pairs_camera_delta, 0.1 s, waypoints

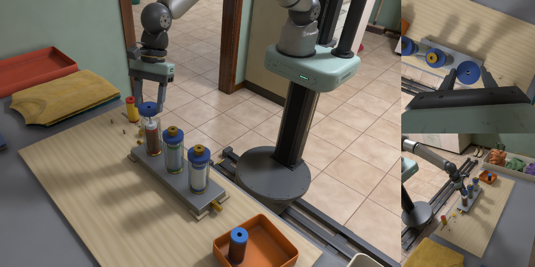R -142 -77 856, -14 93 33, -93 -24 27, 56. Base. Camera 688, 1 -78 -63

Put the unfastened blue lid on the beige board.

position x=-10 y=-30 z=-11 rotation rx=+0.6 ry=-0.3 rz=-0.4 grip=-8 | base forward=+0 left=+0 turn_left=+0.0
